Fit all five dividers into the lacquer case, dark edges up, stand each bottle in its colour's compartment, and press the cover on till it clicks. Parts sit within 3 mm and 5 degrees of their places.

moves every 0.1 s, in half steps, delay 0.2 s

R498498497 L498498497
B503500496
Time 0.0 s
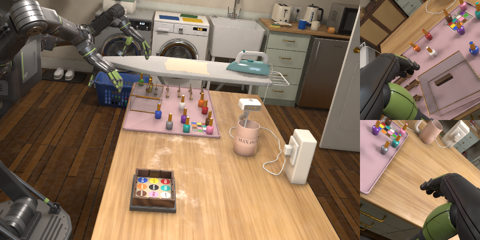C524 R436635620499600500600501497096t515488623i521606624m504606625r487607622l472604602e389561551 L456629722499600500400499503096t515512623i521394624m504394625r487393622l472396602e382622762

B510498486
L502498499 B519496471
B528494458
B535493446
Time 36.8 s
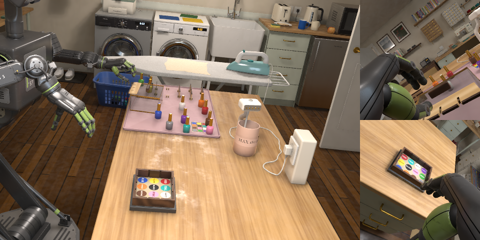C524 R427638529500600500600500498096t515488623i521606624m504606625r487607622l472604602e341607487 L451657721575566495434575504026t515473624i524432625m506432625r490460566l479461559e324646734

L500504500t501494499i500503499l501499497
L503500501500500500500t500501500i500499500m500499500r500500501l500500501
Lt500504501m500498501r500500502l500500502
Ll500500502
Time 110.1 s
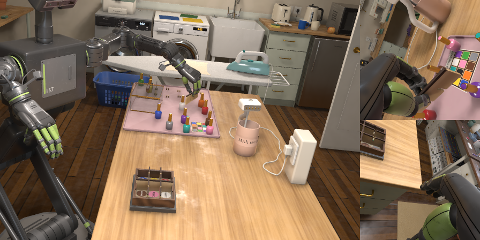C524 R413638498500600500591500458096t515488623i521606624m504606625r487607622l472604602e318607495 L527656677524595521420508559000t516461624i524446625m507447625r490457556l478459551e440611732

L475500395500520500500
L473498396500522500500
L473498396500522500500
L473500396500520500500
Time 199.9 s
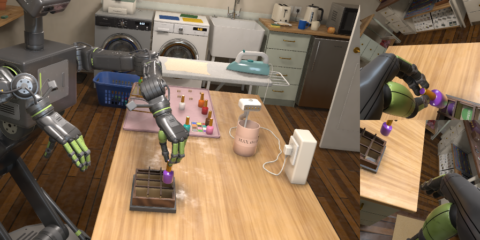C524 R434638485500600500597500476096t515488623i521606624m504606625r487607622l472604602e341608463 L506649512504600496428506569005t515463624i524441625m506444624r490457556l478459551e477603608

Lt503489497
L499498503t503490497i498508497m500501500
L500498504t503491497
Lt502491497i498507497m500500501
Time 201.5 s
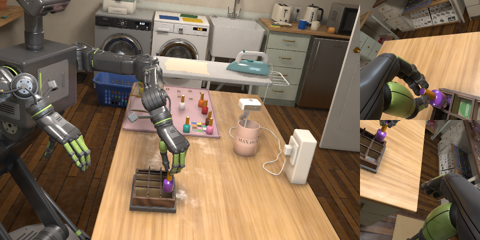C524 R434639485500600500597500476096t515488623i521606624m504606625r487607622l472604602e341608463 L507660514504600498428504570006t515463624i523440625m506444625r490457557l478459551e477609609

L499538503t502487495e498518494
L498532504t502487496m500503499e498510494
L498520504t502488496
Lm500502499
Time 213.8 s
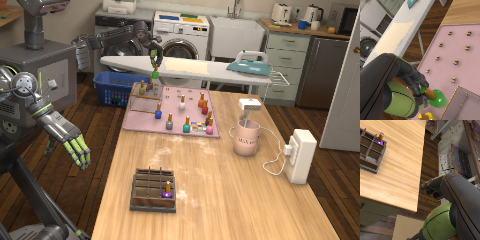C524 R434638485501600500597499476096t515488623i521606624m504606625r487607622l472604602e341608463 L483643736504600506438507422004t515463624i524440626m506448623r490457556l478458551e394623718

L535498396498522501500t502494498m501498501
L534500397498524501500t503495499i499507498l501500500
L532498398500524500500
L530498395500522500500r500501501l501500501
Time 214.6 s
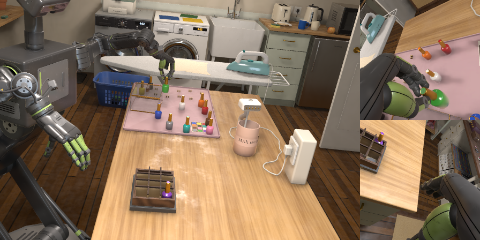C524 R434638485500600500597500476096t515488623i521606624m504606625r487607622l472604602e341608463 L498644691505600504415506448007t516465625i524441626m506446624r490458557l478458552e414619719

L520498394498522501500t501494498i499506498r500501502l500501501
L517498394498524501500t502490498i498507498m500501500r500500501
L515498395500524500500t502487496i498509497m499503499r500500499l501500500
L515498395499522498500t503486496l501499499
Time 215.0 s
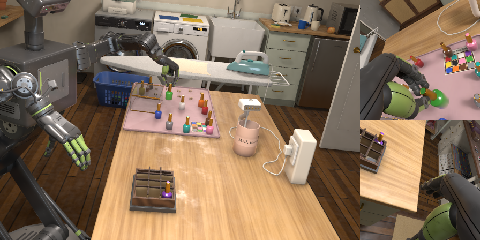C524 R434638485500600500597500476096t515488623i521606624m504606625r487607622l472604602e341608463 L503644664505600503406506466006t515464624i524440626m506446624r490458558l478459553e430615715

L513498394499522498500t503489497r500499498
L510498394500524500500t503492498l500499499
L508498395500524500500t503494498i498509497m500499500e571480454
L505498394498522501500t503496499i499508498m501498501e571480447
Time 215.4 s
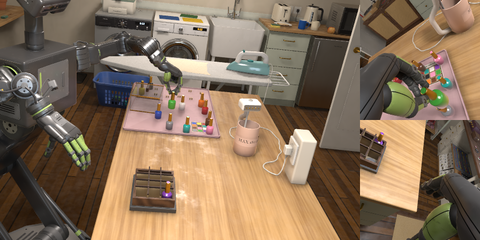C524 R434638485500600500597500476096t515488623i521606624m504606625r487607622l472604602e341608463 L506644641506600502402506484004t514463624i524440626m506448623r490457557l478458551e447611707

L503496394498522501500t503497499i499507498r500501500e567478442
L503498394500524500500t502496499i499506498m500498501r500501501l500501501
L501496395499524498500t502496499r500501502l501501502
L496498395497522499500t501496499i499505499r500501503l501501503
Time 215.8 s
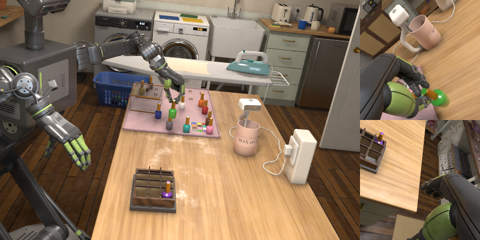C524 R434638485500600500597500476096t515488623i521606624m504606625r487607622l472604602e341608463 L507644620506600501400506499006t515465624i524441626m506446624r490458557l478458551e463607694

L495498396500522500500
L495498396500524500500i499505498
L492496396497524499500i499505498e538490423
L489496398497522499500r500500501e532484420
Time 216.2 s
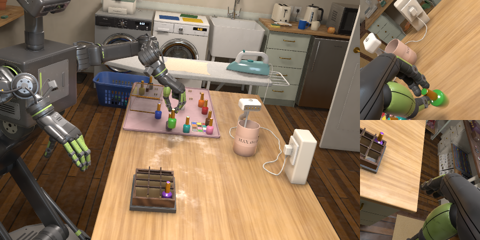C524 R434638485500600500597500476096t515488623i521606624m504606625r487607622l472604602e341608463 L507644593505600500402505519007t515465625i524441626m506445624r490459560l479459554e474605677

L488498396499522498500l500501501
L486498397499522498500t502494498
L484498398500522500500r499500500
L483498397498522501500i499505498r499500499l500499499
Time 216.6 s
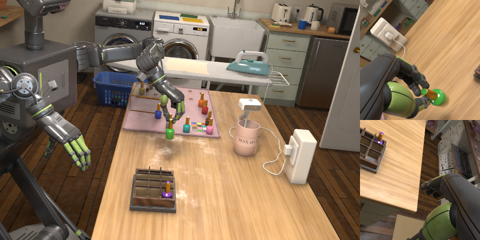C524 R434639485500600500597500476096t515488623i521606624m504606625r487607622l472604602e341608463 L505644572505600499406506533007t515465624i524441626m506445624r490459561l479460555e481603658

L483498397497522499500t502493498i498506498m500501500r500500498e508496416
L484498398499522498500t502491498i498508498m500502500r500499497l500499498e502494415
L481498398499522498500t502490497m500502499l500499498e498498416
L481502398497522499500i499509497r500499498l500499498
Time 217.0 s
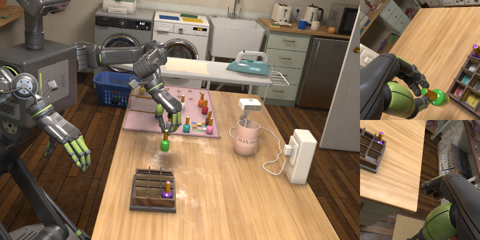C524 R434638484500600500597500476096t515488623i521606624m504606625r487607622l472604602e341608463 L501644545505600498414505550005t515464624i524440626m506447624r490458558l478459553e483602639

L484504398497522499500t503493498i499507497r500499498l500499498
L484504401497522499500t503496499i499507498m500498501r500500499
L483508408499520498500t503497499i498506498r500500501l501501501
L487512420499516498500r500501502e477508427
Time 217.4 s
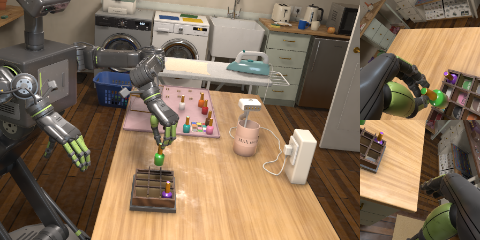C524 R434639484500600500597500476096t515488623i521606624m504606625r487607622l472604602e341608463 L497646522504600497423505564005t515464624i525440626m506447624r490457557l478458551e481604619

L491514446497512499500l501501502
L497514473t502494499
L501510494t502492498i499506498m500501500
Li499507498l500500499
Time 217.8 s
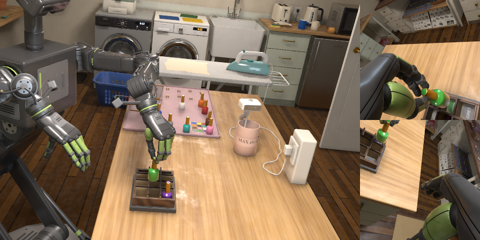C524 R434639484500600500597500476096t515488623i521606624m504606625r487607622l472604602e341608463 L496649512504600496428505569007t515465624i524441626m506446624r490458559l479459553e477606608

Lr500499499
Lt502494498i499506498
L498496501t502495499m500499500
Lt501496499i499505498r500501501l500500501
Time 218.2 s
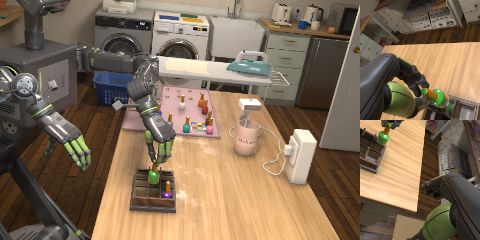C524 R434638485500600500597500476096t515488623i521606624m504606625r487607622l472604602e341608463 L496650511504600496428506569006t515464624i524441626m506446624r490457558l478459552e477607608

L502500506500502500500t501497499m501498500r500501502l501500502
L503508512t501496499r500501503
L505518516500500500500t501494499
L506526513t502491498i499506499m500501500r499500500
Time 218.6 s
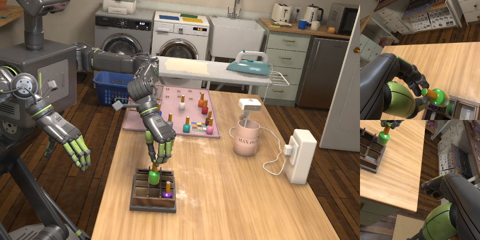C524 R434638484500600500597500476096t515488623i521606624m504606625r487607622l472604602e341608463 L496651512504600496429506570008t515465625i524441626m507445624r490459560l479459554e477607609

L504530509t502490497i499506498m499502499r500499498l500500499
L500530504t502492498l500500498
L499530503t502495499m500501500r500499498
L499532503t502497499i498506498m500499501r500500499
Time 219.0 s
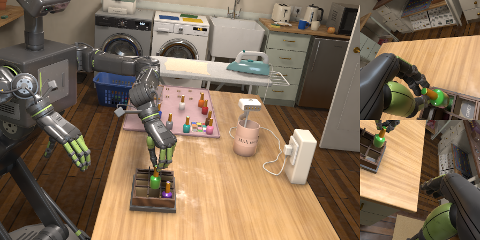C524 R434639485500600500597500476096t515488623i521606624m504606625r487607622l472604602e341608463 L497658514504600496429505570005t515463624i525440626m506446623r490458559l479459553e478611611

L499534503r500501501l500500501
L500536504i499505499l500500502e500512496
L499534503t502496499r500501502
L499526503r500500502l500501502
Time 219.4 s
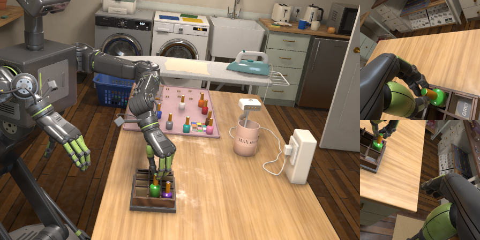C524 R434639485500600500597500476096t515488623i521606624m504606625r487607622l472604602e341608463 L497667514504600496429505570007t515465625i524441626m506445624r490459559l478459554e478615611

L499516503
L499506503
Lt501496499m500499500r500500501l501500501
Li499504499
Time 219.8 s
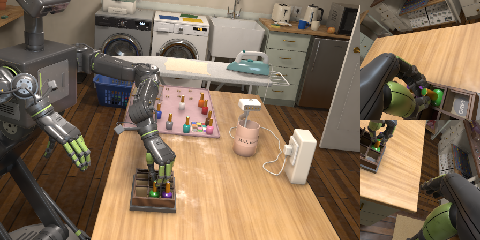C524 R434638485500600500597500476096t515488623i521606624m504606625r487607622l472604602e341608463 L498670514504600496429505570007t515465625i524441626m506445624r490459561l478460555e478617610

Lt501497500i499503499m500499501r500501502l501500501
Ll500500501
L498498504t501497499
L497498507
L497498507
Ll500500501
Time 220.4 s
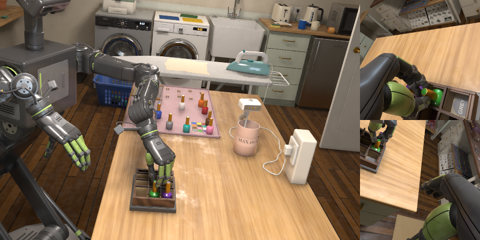C524 R434639484500600500597500476096t515488623i521606624m504606625r487607622l472604602e341608463 L497670514504600496429505570008t515465625i524441626m506444625r490460563l479460557e478617611

Lr500500501
Lt501496499
Li499504499m500501499r499500500l501500500
Lt501498500i500502500r500500499l500500499
Lt500501500i500499500m500499500l500500499
Lt500503500i500498500m500497501l499500500
L498500504t500505500i500496500m500494501
Lt500506499i500494499m500492500r500500501l500500501
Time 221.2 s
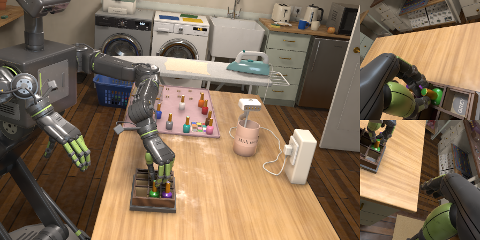C524 R434638485500600500597500476096t515488623i521606624m504606625r487607622l472604602e341608463 L497670514504600496429506570009t515466625i524440626m506444625r490460563l478460557e478617611

L499498503t500503500i500496499r500500502l501500501
Li499499499l501500501
Lr500500502l501500501
L499488503
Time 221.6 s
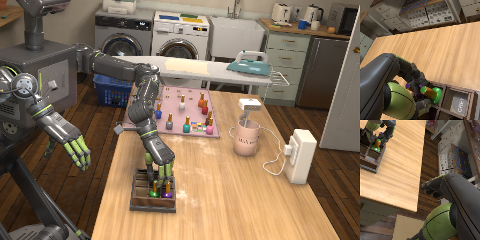C524 R434639485500600500597500476096t515488623i521606624m504606625r487607622l472604602e341608463 L497670514504600496429505570021t515471624i524435625m506436625r490460565l478460558e478617611

L499476503l500500501
L500468519500498500500
L503466541t500501500i500499500m500499500
L507472569500496500500t500503500i500498500m500497500
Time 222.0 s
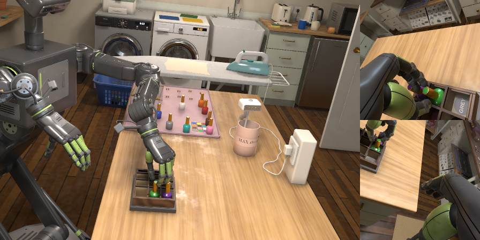C524 R434639484500600500597500476096t515488623i521606624m504606625r487607622l472604602e341608463 L497667515504600496429506570020t515471625i523435625m506436625r490460566l479460559e479615612

L510482593500492500500e521486577
L512490604500492500500e518492591
L512494607500494500500e512494592
L510500608501492502500e505496597
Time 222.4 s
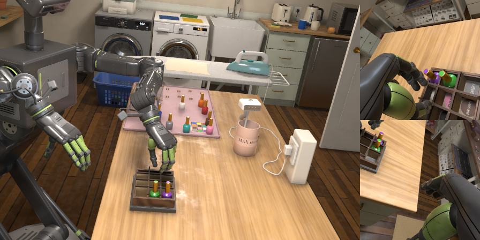C524 R434638485501600500597499476096t515488623i521606624m504606625r487607622l472604602e341607463 L500662534505600496425506566025t514473625i523434625m506433625r490460566l478460559e483612630

L511496605501492502500
L511498605500492500500
L512498607500492500500
L513500608501492502500
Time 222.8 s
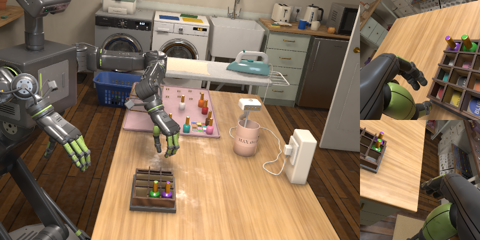C524 R434639485500600500597500476096t515488623i521606624m504606625r487607622l472604602e341608463 L502662554505600496422506562026t514474625i523434625m506433625r490460566l478460559e483612652

L512498607501494502500e472496592
L511498605500494500500e464494595
L512498607500492500500e457500592
L512500607500492500500e449504590
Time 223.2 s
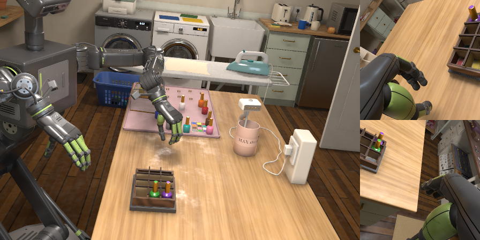C524 R434638485500600500597500476096t515488623i521606624m504606625r487607622l472604602e341608463 L504662577505600496418506558026t514474625i523434625m506433625r490460566l478460559e477612673

L512500604502492499500e446502582
L512500604501492502500e440502577
L514496606500492500500e431500578
L511498605500492500500
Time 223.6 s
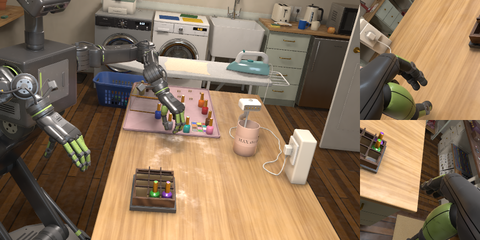C524 R434638485500600500597500476096t515488623i521606624m504606625r487607622l472604602e341608463 L508662604505600497415506552026t514474625i523434625m506433625r490460566l478460559e464613692

L510498603500492500500
L512498604500492500500
L512498604500492500500
L514500606500492500500
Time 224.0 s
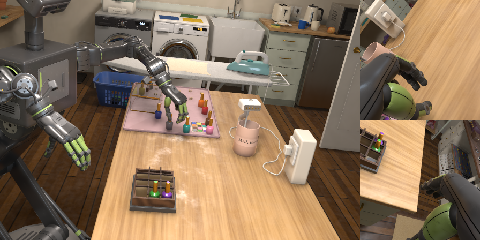C524 R434638485500600500597500476096t515488623i521606624m504606625r487607622l472604602e341608463 L510662624506600497412507547026t514474625i523434625m506433625r490460566l478460559e448614707

L512498604502494499500
L512498604502492499500
L511498602500492500500
L511498602500492500500
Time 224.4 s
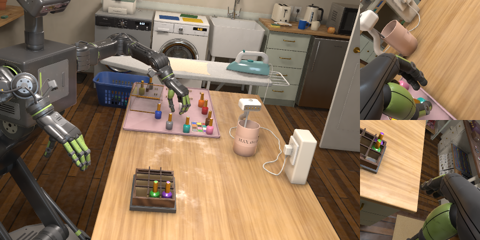C524 R434638485500600500597500476096t515488623i521606624m504606625r487607622l472604602e341608463 L513662647506600497410507542026t514474625i523434625m506433625r490460566l478460559e433614714

L512498604500492500500e457506514
Re501504497 L514500603500492500500e463510509
L514500603500492500500
L512498604502492499500
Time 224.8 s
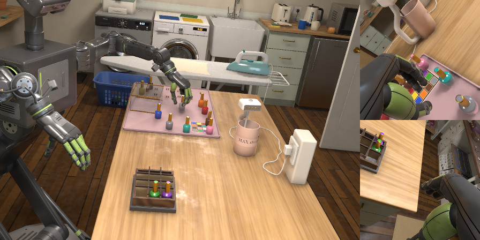C524 R434638485500600500597500476096t515488623i521606624m504606625r487607622l472604602e341608463 L516662673506600497407507536026t514474625i523434625m506433625r490460566l478460559e423615717

L512500604502492499500
L514500603500492500500
L514504603500492500500
L513508597502492499500
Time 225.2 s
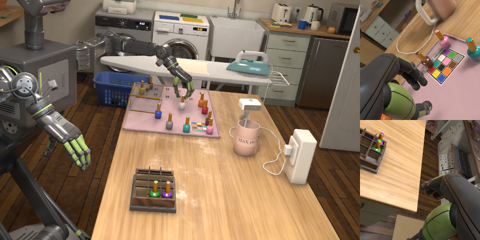C524 R434638485500600500597500476096t515488623i521606624m504606625r487607622l472604602e341608463 L518662694507600498405507531026t514474625i523434625m506433625r490460566l478460559e419615718

L509510587502494499500e505510497
L507512567502496499500
L506514539500496500500
L504510517
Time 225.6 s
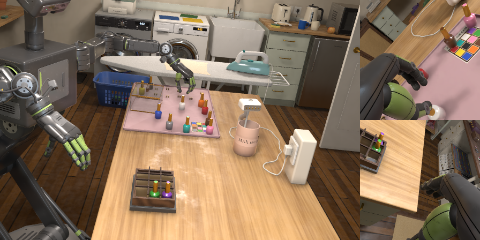C524 R434638485500600500597500476096t515488623i521606624m504606625r487607622l472604602e341608463 L520665716507600498404507526026t514474625i523434625m506433625r490460566l478460559e420616718

hold
L499498498502500499500
hold
hold
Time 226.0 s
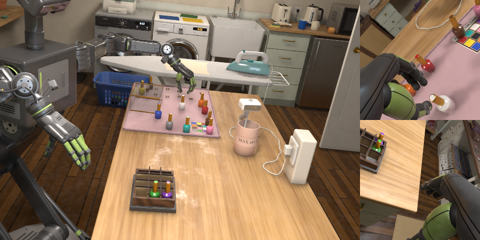C524 R434638485500600500597500476096t515488623i521606624m504606625r487607622l472604602e341608463 L521666718507600498403507525026t514474625i523434625m506433625r490460566l478460559e421616718

L499498498
hold
L501498494
L500498493
hold
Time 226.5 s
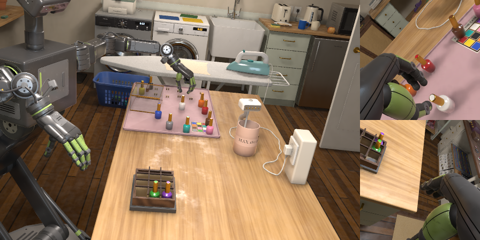C524 R434638485500600500597500476096t515488623i521606624m504606625r487607622l472604602e341608463 L521666718507600498403507525026t514474625i523434625m506433625r490460566l478460559e421616718

hold
L497504499
L497512499
L497522499
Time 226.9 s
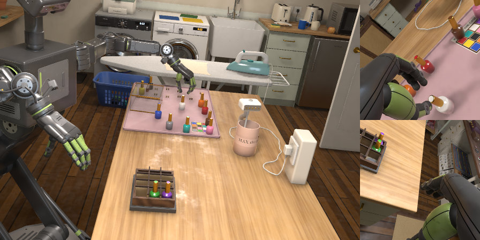C524 R434638485500600500597500476096t515488623i521606624m504606625r487607622l472604602e341608463 L521667718507600498403507525026t514474625i523434625m506433625r490460566l478460559e421616718

L496526500501498502500t501498500
L497522499t501493499i500502500m500502500
L499516498500500500500t500497500m500503500
Lt501492498i500503499m500503499r500500499
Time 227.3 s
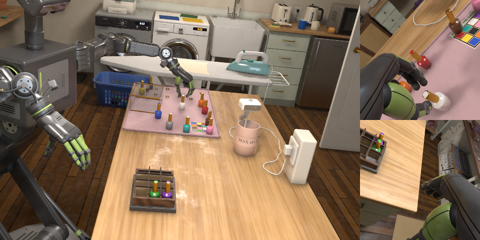C524 R434638485500600500597500476096t515488623i521606624m504606625r487607622l472604602e341608463 L520673718507600499403507524021t515470624i523434625m506434625r490460566l478460559e421616718

L499500498t500501500i501500500m501500500r499500500
Lt500502500i501500500m501500500
Lt499499501i500503501m500503501r500500501
hold
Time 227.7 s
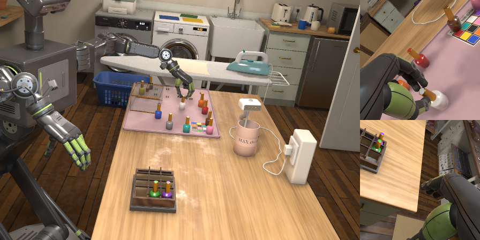C524 R434638485500600500597500476096t515488623i521606624m504606625r487607622l472604602e341608463 L520674718507600499403507524019t515469624i524435625m507435625r490460566l478460559e421616718

Lt500496500i500505500m500505500
Lt500496500i500505500m500505500
Lt500497499i500503499m500502499
Lt501490497i499505498m500504498r500500498l501500498
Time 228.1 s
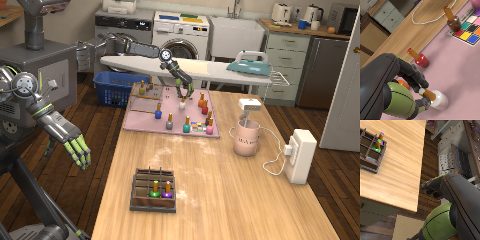C524 R434638485500600500597500476096t515488623i521606624m504606625r487607622l472604602e341608463 L520674718507600498403507524011t515466624i524440626m506440625r490460566l478460559e421616718

Lt502483494i498508497m499506497r500500497
Lt503482493i498509497m499506497l501500497
L499492498i498511496m500506497r500500497
L499482498t503487495m500504498r500500497l500500498
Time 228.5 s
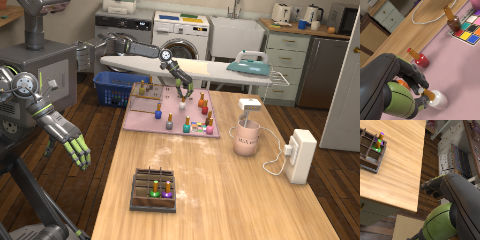C524 R434638485500600500597500476096t515488623i521606624m504606625r487607622l472604602e341608463 L520674718507600498403507524005t514462623i524440626m505444623r490460563l479460557e421616718

L499472498t503491498i498510497m500501500r500500497l500500498
L501466497r500500497l500500498
L501470497t503490497r500500497l500499498
Li498511497m500502500l500499498
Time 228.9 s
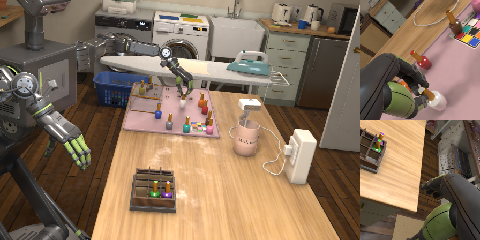C524 R434638485500600500597500476096t515488623i521606624m504606625r487607622l472604602e341608463 L520668718507600498403507524005t514462624i524440626m506444623r490460560l479460554e420616718

Lt503491497i498510497r500499498l500499498
Lt503492498m500501500r500499498l500499498
Lt503493498i498507498
L499490498t503495499m501499500r499499499
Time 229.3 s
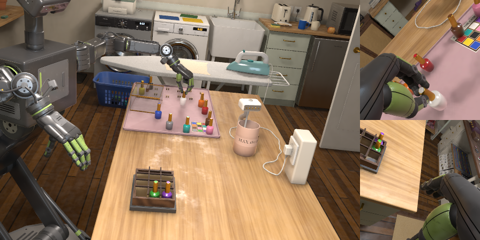C524 R434638485500600500597500476096t515488623i521606624m504606625r487607622l472604602e341608463 L520667718507600498403507524005t514463624i524440626m506445624r491459558l478459552e420616718

L498476497i499506498r499498499
L497458485t502496499i499506498m501498501r499498500
L497440466500502500500t502496499r500499501l500501501
L495436441r500500502l501501502
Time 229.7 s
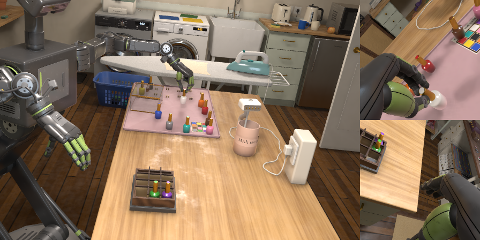C524 R434638485500600500597500476096t515488623i521606624m504606625r487607622l472604602e341608463 L520661716507600498403507524007t515464624i524440626m506444624r490458557l478458552e420616718

L493446419500502500500t502496499r500501502
L490458404500504500500r500501502e503500498
L490470397500504500500l500500501e511502498
L491480394498504501500m500500499e517500496
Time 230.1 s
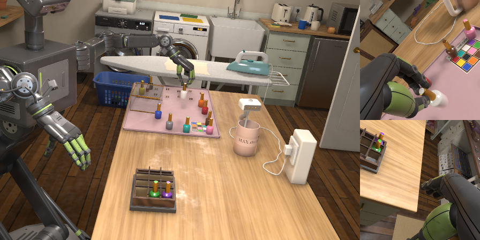C524 R434638485500600500597500476096t515488623i521606624m504606625r487607622l472604602e341608463 L519650698507600499404507527007t515464624i524441626m507443625r490458559l479459553e419615718

L491488391499506503500
L493492393
L491496391500504500500t502494498i498506498m500501500
L490498392498506501500t503492498i498507498r500499499l500500499
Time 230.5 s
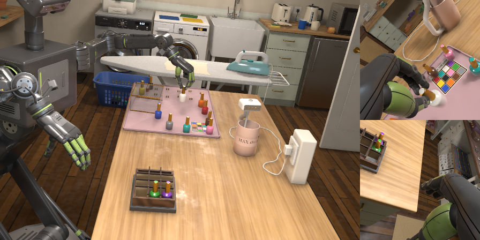C524 R434638485500600500597500476096t515488623i521606624m504606625r487607622l472604602e341608463 L517648677506600498405506529007t515464624i524441626m507443624r490459560l478459554e424614717

L491498394498506501500m499502500r500499498l500499498
L491498391t503491497i499508497r500499497
L490498392500504500500t502492497i499507497l500499498
L491498394500504500500t502493498i499506498
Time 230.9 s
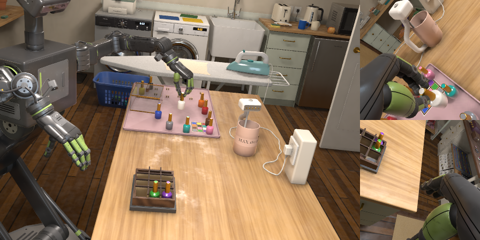C524 R434638485500600500597500476096t515488623i521606624m504606625r487607622l472604602e341608463 L515648650506600498406506533006t515464624i524441626m506444624r490458557l478459552e435613714

L491498394500504500500m501500500
L489498395500504500500t502491497i498508497m500501499e569492455
L491498394500506500500t502490497i498509497e571488447
L491496394r500499499e574490438
